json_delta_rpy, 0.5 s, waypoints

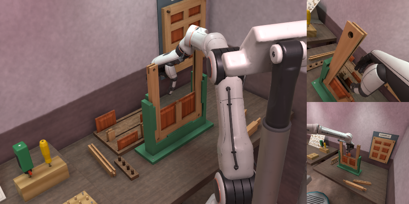R 579 -395 288, 4 5 -100, 100 8 4, 50, tips 21 31 177, 34 102 178, 9 102 178, -14 57 94, -31 55 85. Base. Camera -205 745 1133, 49 -67 -55, -83 -56 -5

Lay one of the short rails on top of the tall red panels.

{"arm": {"position": {"x": 93.5, "y": 93.3, "z": -3.5}, "rotation": {"roll": 0.0, "pitch": 11.0, "yaw": 21.9}, "thumb": {"thumb_x": 0.5, "thumb_y": 0.0, "thumb_z": -0.5}, "middle": {"middle_x": -0.3, "middle_y": 0.2, "middle_z": 0.1}, "ring": {"ring_x": -0.1, "ring_y": 0.1, "ring_z": -0.2}, "little": {"little_x": 0.9, "little_y": 0.8, "little_z": -0.8}}}
